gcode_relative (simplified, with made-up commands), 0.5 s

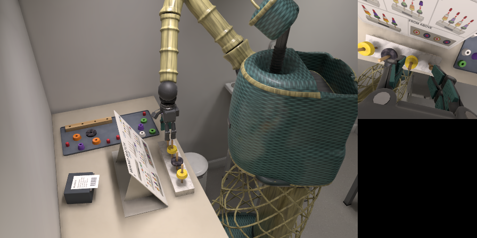R 463 -90 1072, 1 1 -100, 27 -96 0, 64. Base. Camera 453 1080 2058, -3 -79 -61, -100 3 1

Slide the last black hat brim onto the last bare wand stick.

G91 G1 X78.6 Y-83.6 Z7.1 A0.1 B0.0 C0.9 S69.5
